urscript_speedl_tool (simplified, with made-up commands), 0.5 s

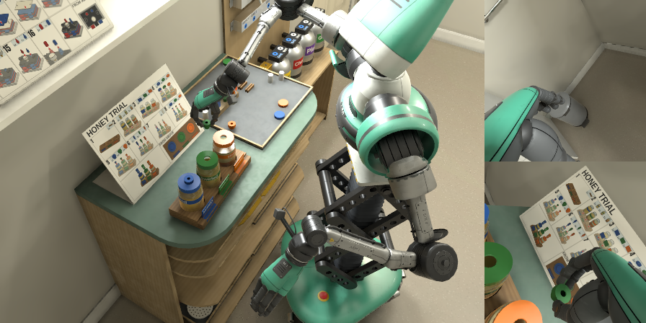R -127 1085 1150, -1 100 1, -100 -1 -5, 21, tips 15 28 124, 24 63 125, 6 64 125, -10 43 56, -22 42 51. L 71 1113 551, 1 100 -1, 79 0 61, 96, tips 15 12 123, 21 -106 124, 4 -106 125, -12 -107 122, -28 -104 102. Base. Camera 2083, 0 74 67, 100 1 0

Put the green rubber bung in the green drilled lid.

right: speedl(in_tool([0.199, 0.008, 0.010, 0.00, 0.00, -0.39]), a=5)
right: rq_move(239)
right: set_thumb([0.000, 0.000, 0.000])
right: set_index([0.000, 0.000, 0.000])
right: set_middle([0.000, 0.000, 0.000])
right: set_ring([0.000, 0.000, 0.000])
right: set_little([0.000, 0.000, 0.000])
left: speedl(in_tool([0.000, 0.000, 0.000, 0.00, 0.00, 0.00]), a=5)
left: rq_move(0)
left: set_thumb([0.000, 0.000, 0.000])
left: set_index([0.000, 0.000, 0.000])
left: set_middle([0.000, 0.000, 0.000])
left: set_ring([0.000, 0.000, 0.000])
left: set_little([0.000, 0.000, 0.000])
set_base([0.000, 0.000, 0.000])
